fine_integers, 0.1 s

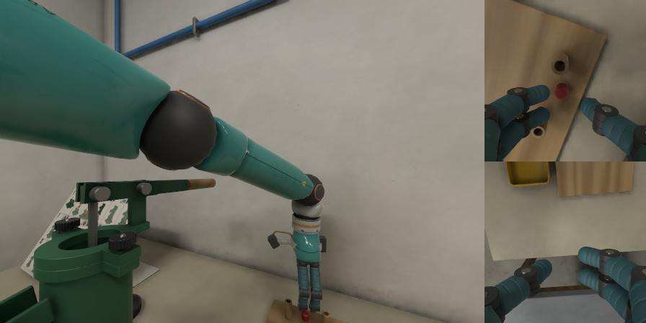R 402 -233 360, 0 2 -100, 100 -2 0, 24, tips 0 -21 146, 12 20 147, -12 20 147. L 600 74 58, -1 1 -100, 96 28 -1, 28, tips 0 23 146, 12 -22 147, -12 -22 146. Base. Head 25 0. Camera 190 38 356, 91 42 0, 42 -91 0
40167,-23253,35954,-22379,-21908,-196,2407,0,-2116,14571,1151,2010,14653,-1152,1992,14652,59956,7444,5838,-18809,-24982,-15,2841,0,2334,14583,1151,-2239,14691,-1152,-2194,14626,0,0,0,4349,-6

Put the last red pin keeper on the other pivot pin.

40172,-23253,35945,-22376,-21908,-193,2398,0,-2083,14489,1151,2056,14667,-1152,2034,14661,59857,7355,4148,-18798,-24994,-21,2828,0,2339,14589,1152,-2231,14696,-1151,-2171,14622,3,2,0,4337,11
